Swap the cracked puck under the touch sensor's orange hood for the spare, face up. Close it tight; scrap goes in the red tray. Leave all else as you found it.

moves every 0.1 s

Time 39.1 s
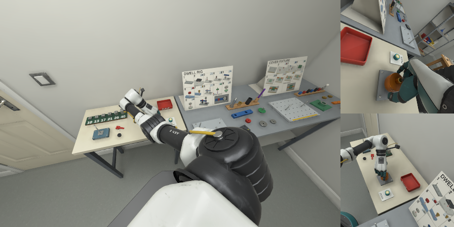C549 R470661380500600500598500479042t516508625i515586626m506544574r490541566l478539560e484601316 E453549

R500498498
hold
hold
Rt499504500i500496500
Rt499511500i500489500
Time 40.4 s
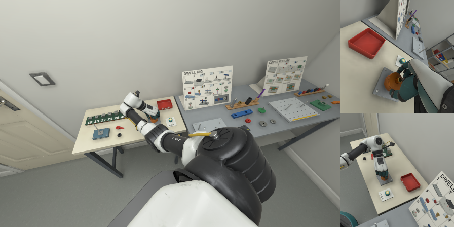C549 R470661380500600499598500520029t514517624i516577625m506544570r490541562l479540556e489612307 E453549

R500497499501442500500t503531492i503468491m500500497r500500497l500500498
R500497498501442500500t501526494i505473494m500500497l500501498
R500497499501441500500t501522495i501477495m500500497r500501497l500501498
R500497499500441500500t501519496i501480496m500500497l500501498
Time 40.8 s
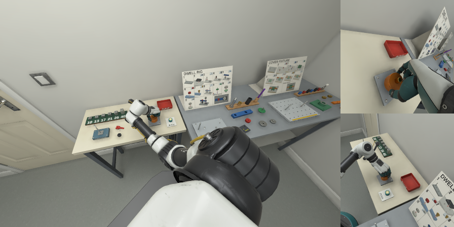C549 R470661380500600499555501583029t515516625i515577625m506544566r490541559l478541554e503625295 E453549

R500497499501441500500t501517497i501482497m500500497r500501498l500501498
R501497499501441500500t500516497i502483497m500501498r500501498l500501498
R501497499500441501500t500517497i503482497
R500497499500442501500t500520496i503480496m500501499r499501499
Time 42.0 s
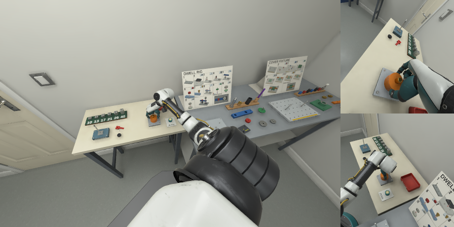C549 R470661380500600501401501487030t515516624i516577626m506545562r490543556l478542551e534615317 E453549

R500496499499445500500t500525494i502473493
R500495499499450500500
R500495499499455499500
R500495499499462499500
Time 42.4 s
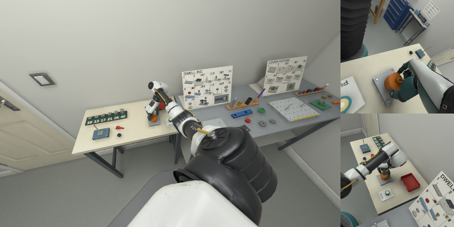C549 R470661380499600501431500428030t515517624i515578625m506545562r490543556l478542551e514605327 E453549

R500495499499475499500
hold
Rt500524495i503474494
R501495498
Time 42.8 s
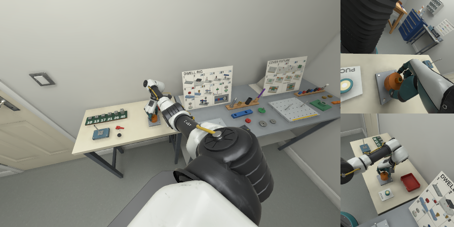C549 R470661380500600500449499414030t516517624i515578625m506545562r490543556l478542551e505598330 E453549

hold
Rt499523495i503475494
hold
Rt499511498i501488498
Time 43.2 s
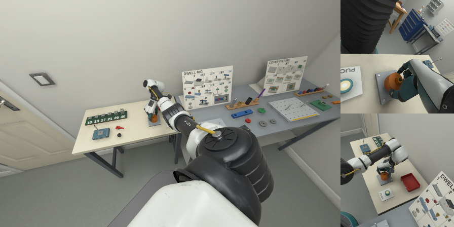C549 R470661380500600500448500414030t515517624i515578625m506545562r490543556l478542551e505598330 E453549

R500496498t501500500i499500500
R500497498500503500500t500498500i500502500
R500498498500509500500t500496500i500504500
R501500498501519500500t499491500i500508500m500499503r500499502l500499501
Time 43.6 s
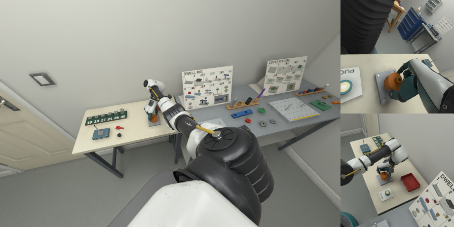C549 R470661380500600500444500417034t515514624i515580626m506545562r490543556l478542551e507599329 E453549

R502500499501531500500i500507500m500499506r501497503l501498505
R502500498500541500500t500495500i500503500r500498506l500499503
R501499498499548500500t500499500m500500506r500499504l501499506
R500499497500553501500t500501500m500500506r500500503
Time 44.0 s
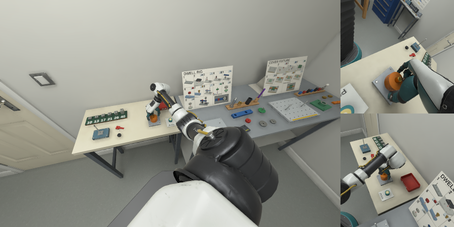C549 R470661380501600500411501454043t515507625i515586626m506544569r490540561l478540555e524610323 E453549

R499498497500556501500r500500502l501499504
R499498497500556501500t500501500m500499503r500500502
R499498498500555501500r500500502
R499499498501555501500m500500501r500500502
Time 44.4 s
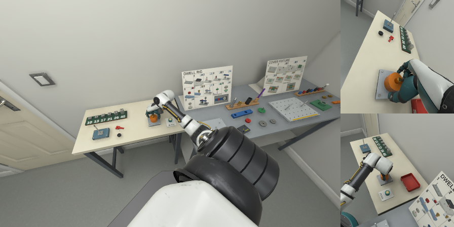C549 R470661380500600499404501526042t515508625i515586626m506543574r490540564l479539559e539619311 E453549

R500500499501556500500r500500502
R499500499501556500500r500500502
R499500499500557499500
R499499499500558499500
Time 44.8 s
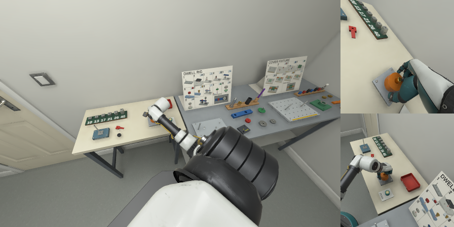C549 R470661380499600499448500585042t515508625i515586626m506544574r490540566l479539559e531628298 E453549

R500499499500558499500
R500499499501558498500
R500499499501558498500
R499499499500559498500
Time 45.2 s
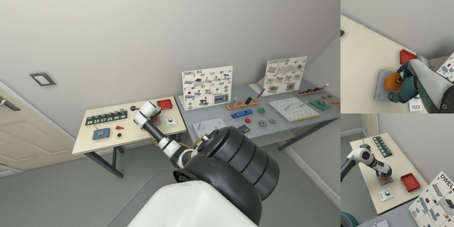C549 R470661380499600500522501597042t515508625i515586626m506544574r490540566l479539559e512629293 E453549

R499499499500558499500
R499499499500558499500
R500499499500557498500
R500498498499558498500
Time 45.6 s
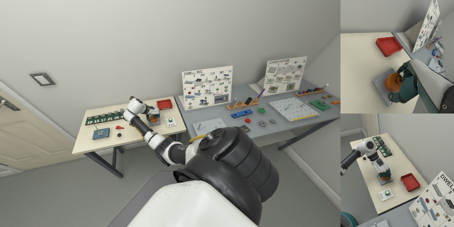C549 R470662380499600500585501553042t515508625i515586626m506544574r490540566l479539559e495620301 E453549

R500497498499556499500
R500497498500553499500
R501496498500542499500
R501496498500524500500
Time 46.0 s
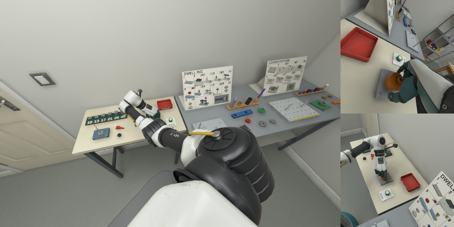C549 R470661380500600500599500486042t515508625i515586626m506544574r490540566l479539559e484603314 E453549

hold
hold
hold
hold
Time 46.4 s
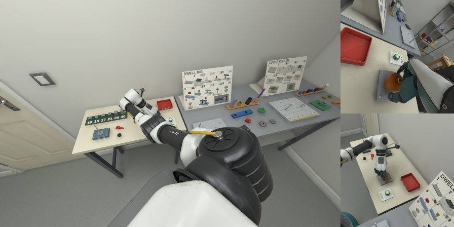C549 R470661380500600500598500479042t515508625i515586626m506544574r490540566l479539559e484601316 E453549

hold
Rt500510500i500490500
R500498499500499500500t500511500i500489500
Rt500511500i500489500
Rt500498500i500498500
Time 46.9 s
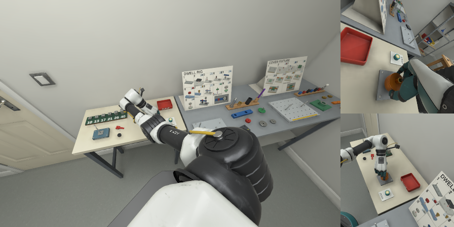C549 R470661380500600500598500480032t515514625i514579626m506544574r490540566l479539559e484601316 E453549

R500498498500499500500t501510499i502487498m500500498r500500499l500500499
R500498498500496500500t502522496i503476495m500500497r500500497l500500497
R500498498500481500500t503531492i504468491m500500497
R500498499500465500500m500500497r500500497
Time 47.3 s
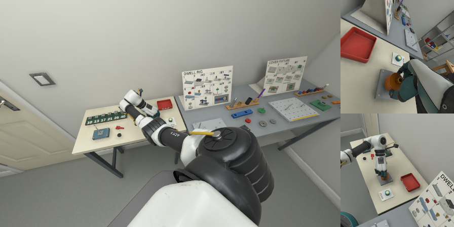C549 R470661380500600500599500489030t515516624i515578625m506544572r490540564l479539557e485604314 E453549

R500498498500451500500t502532491i505466490m500500497r500500497l501501498
R500497499501445500500t501531492m500500497l501501498
R500497499501443500500m500500497r500500497l501501498
R500497499501442500500m500500497r500500497l500500498
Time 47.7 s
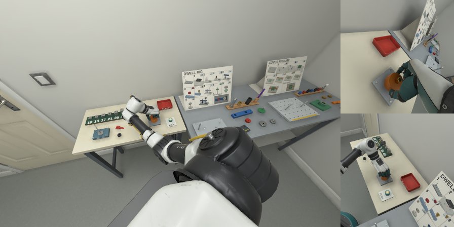C549 R470661380500600500577500564030t515516624i517577626m506544568r490540560l479540554e495620300 E453549

R500497499500441500500
R500496499500442500500i502467490m500500497r500501497l500500498
R500496499500441500500
R500496499501441501500
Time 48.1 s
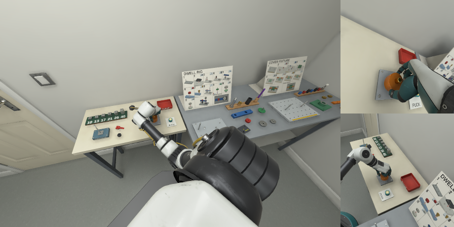C549 R470661380501600499509500600030t516516624i516577625m506544564r490541557l479540552e512629292 E453549

R500496499500441501500m500501498r499501499l500501499
R500495499500441501500
R500495499500442501500
R500495499500443501500r500502499
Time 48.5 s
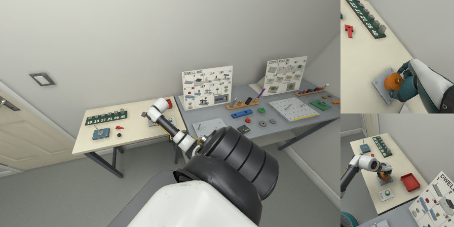C549 R470661380501600500435500576031t516516624i515577625m506545563r490541556l478541551e532627298 E453549

R500495499499444501500
R500495499499446500500
R500494499499447500500
R501494499499447501500
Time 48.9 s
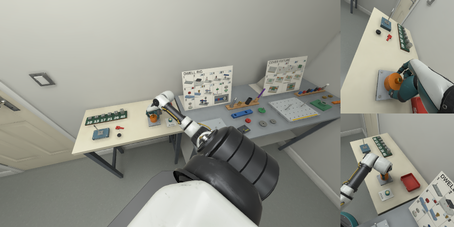C549 R470661380501600501401501514031t516516624i515577625m506545563r490543556l478541551e539619311 E453549

R501494499499446501500
R501494499499445500500
R501494499499446500500
R501493499499450500500
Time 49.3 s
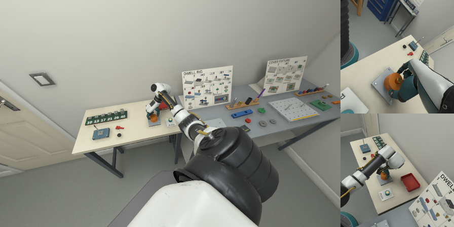C549 R470660380499600501417500444031t516516624i515577625m506545563r490543556l478541551e524610323 E453549

R501496498499455499500
R501496498499461499500
R500496497499476499500
R501496497499490499500
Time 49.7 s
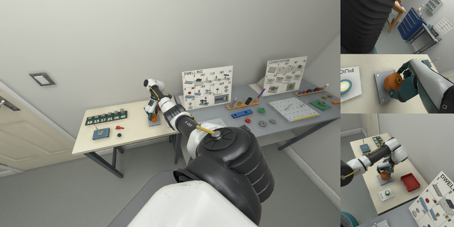C549 R470660380499600501448500415031t516516624i515577625m506545563r490543556l478541551e507599329 E453549

hold
hold
R501495498500501499500
R500486499500508499500
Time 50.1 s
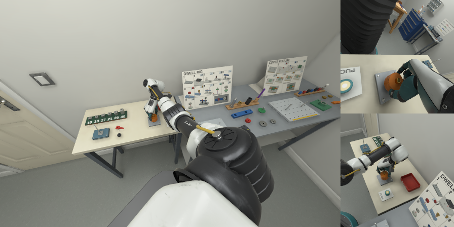C549 R470659380500600500447500415031t516516624i515577625m506545563r490543556l478541551e506599330 E453549

R500476499500517500500
R501468498500526500500
R500464497500532500500
R494468495499536500500
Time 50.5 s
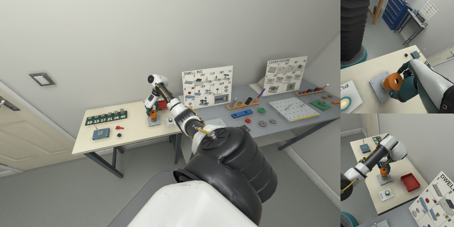C549 R470647380501600501421501439031t516516624i515577625m506545563r490543556l478541551e519605327 E453549

R486476494499537501500
R476489493499538501500
R468498494500538500500
R464504492500538500500
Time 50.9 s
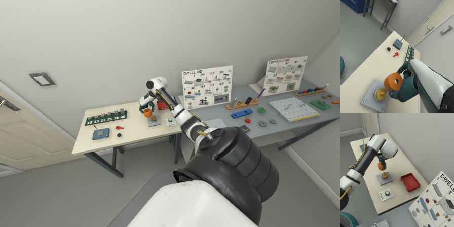C549 R460644378501600500401500486031t516516624i515577625m506545563r490543556l478541551e527612322 E453549

R464506493500537500500
R468514493501536500500
R472523494501534500500
R482531495501526500500
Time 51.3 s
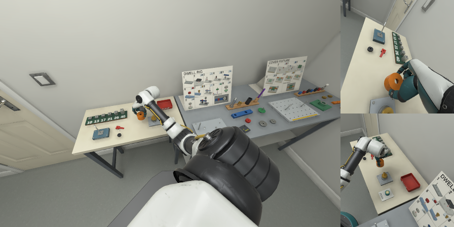C549 R449649377500600499404500528031t516516624i515577625m506545563r490543556l478541551e518621310 E453549

R491533497501517500500
R498530498501510500500
R500524498500506500500
R500516499500504500500
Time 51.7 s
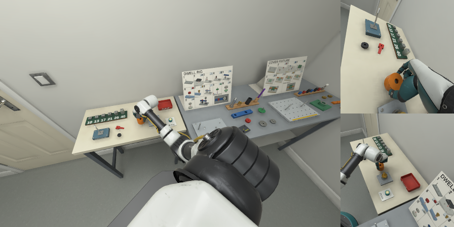C549 R447662376499600499411500545031t516516624i515577625m506545563r490543556l478541551e514624303 E453549

R500512498501503499500
R500506498
R500501498
hold
hold
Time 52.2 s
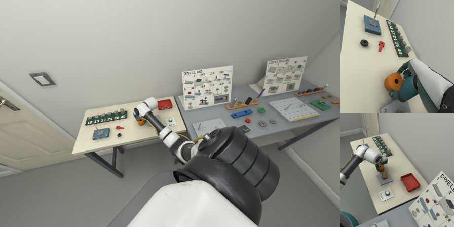C549 R447665376500600500412500547031t516516624i515577625m506545563r490543556l478541551e514625302 E453549

Rt500518497i502481497
R500498499t500502500i500498500
Rt500498500i500502500
Rt500496500i500504500
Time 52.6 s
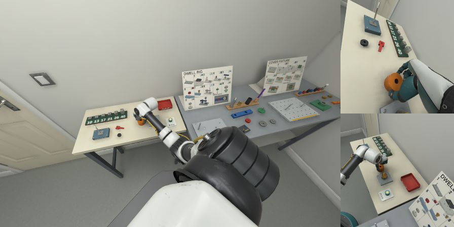C549 R447665376500600500412500547034t516513625i515579626m506545563r490543556l478541551e514625302 E453549

Rt500491500i500508500m500499502r500499502l500499502
R500496499t500489500i500511500m500499506r500498504
R500485499499502501500t500494500i500506500r500499503l500498505
R501472499499506503500i500501500m500500506r500499506
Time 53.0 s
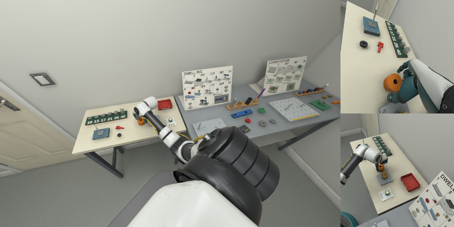C549 R447662376499600500412500548047t516504625i515589626m506544568r490541559l478540555e514625302 E453549

R506463499498513506500t500502500m500500506r500499505
R512463499498520509500r500500504l501500502
R518472499497527511500t499501500r500500502l501500502
R522485498496531513500m500500502r500500502
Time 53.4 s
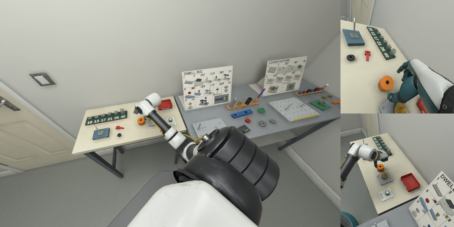C549 R451650376487599499431492572045t515506625i515587626m506544573r490541564l479539558e521626301 E453549

R525495498495532514500l500500502
R525498499495532514500
R525498499496532514500r500500501
R524498498496533514500
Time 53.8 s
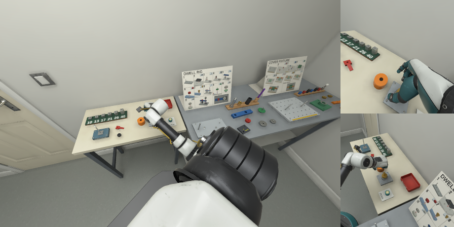C549 R460649376468595503470487594045t515506625i515587626m506544575r490540566l478539559e532629294 E453549

R524499498496533514500
R523499498496533514500
R523499498496533514500
R523499498496533514500
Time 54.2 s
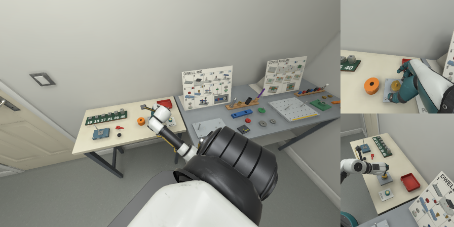C549 R469649377454587516516491598045t515506625i515587626m506544575r490541566l478539559e538631286 E453549

R523499498495532514500
R521499498496529513500
R513499499498519508500
R505499499499509503500
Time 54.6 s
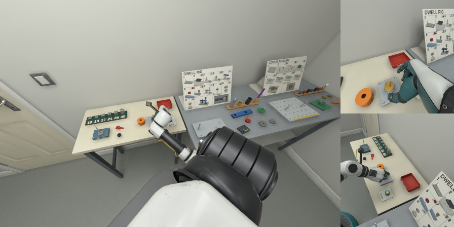C549 R476649377449581528548500588045t515506625i515587626m506544575r490541566l478539559e540632282 E453549

hold
hold
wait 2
R498499499
hold
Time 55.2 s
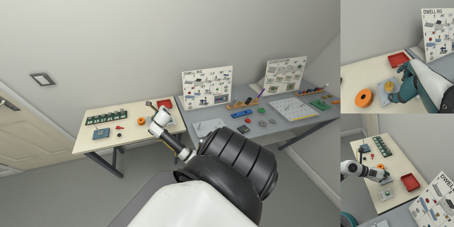C549 R476649377449581528549500587045t515506625i515587626m506544575r490541566l478539559e539632282 E453549

hold
hold
R494507502t500505500i500496500
R489515505t500511500i500490500
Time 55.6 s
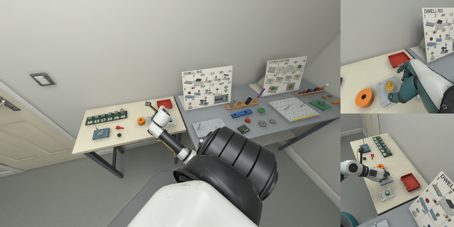C549 R475650377449581528549500587042t515508625i515585626m506544575r490541566l478539559e538632282 E453549

R487519506i500490500
R488516506t500510500i500490500
R491512504t500509500i500490500
R493509502t500508500i500494500
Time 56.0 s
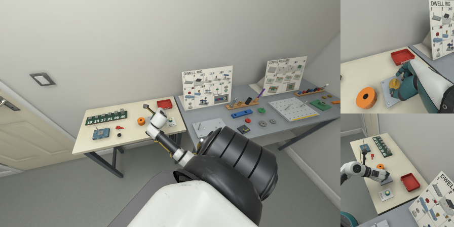C549 R471657379449581528549500587023t515520625i515572626m506544575r490541566l478539559e533633281 E453549

R496504501t500500499i500495499
Rt501510498i501486497m500500498r500500498l501500499
Rt501503499i500495499m500500499r500499500l501500500
Rt501512498i501489498m500500498r500500498l501500499
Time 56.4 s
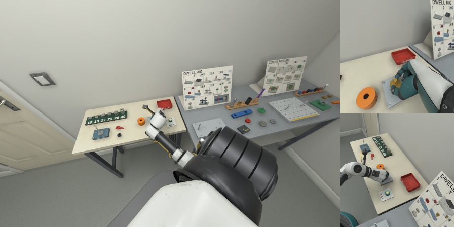C549 R470658380449581528549500587011t515527623i516563624m506544573r490540565l479539559e531633281 E453549

Rt500498501i499506501m500500501r500500501l500500501
Rt499507501i500494501
Rt499506501i499500501
Rt500502500i500498500
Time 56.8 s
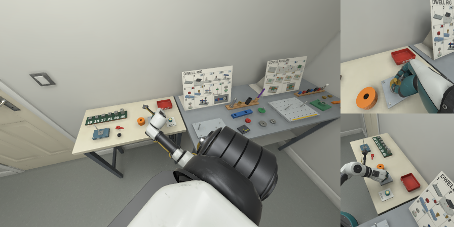C549 R470658380449581528549500587004t515533624i515561625m506544574r490540566l479539560e531633281 E453549

Rt501505499i501495499m500500499r500500499l500500499
Rt501510497i502489497m500500497r500500497l500500497
Rt502516494i503484494l501500497
R499493501t501515495m500500497r500500497
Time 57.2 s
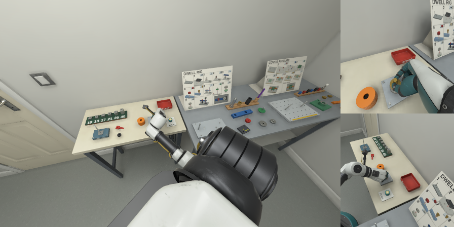C549 R470658380449581528549500587001t515535624i517558625m506544572r490540563l479539557e531633281 E453549

R498483503t501515495i502485494m500500497r500500497l501501498
R495479515500501500500m500500497l501500498
R491485531t502515495m500500497r500500497l500500498
R488494545500502500500m500500497r500500497l500500498
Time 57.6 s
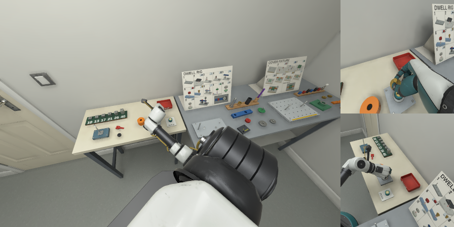C549 R468652388449581529549500587001t515535624i516558624m507544568r490540560l479539555e529632288 E453549

R487500549
R489508541500502500500m500500497r500501497l500501498
R492517528
R495523515m500500497l500501498
